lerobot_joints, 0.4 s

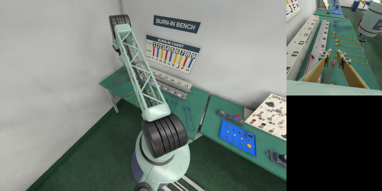R joints 35 68 63 -22 94 -22, 596 -550 957, -76 6 -65, 8 100 0, 26. Torso joints 224. Base. Camera 23 148 1648, 36 -52 -78, -82 -57 0
{"j1.pos": 34.8, "j2.pos": 68.0, "j3.pos": 63.4, "j4.pos": -22.4, "j5.pos": 93.7, "j6.pos": -22.4, "grip.pos": 15, "t1.pos": 224.0, "forward.pos": 0.0, "left.pos": 0.0, "turn_left.pos": 0.0}

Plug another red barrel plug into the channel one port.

{"j1.pos": 34.7, "j2.pos": 79.7, "j3.pos": 48.5, "j4.pos": -22.4, "j5.pos": 109.4, "j6.pos": -19.9, "grip.pos": 15, "t1.pos": 223.9, "forward.pos": -0.2, "left.pos": 0.0, "turn_left.pos": 0.0}
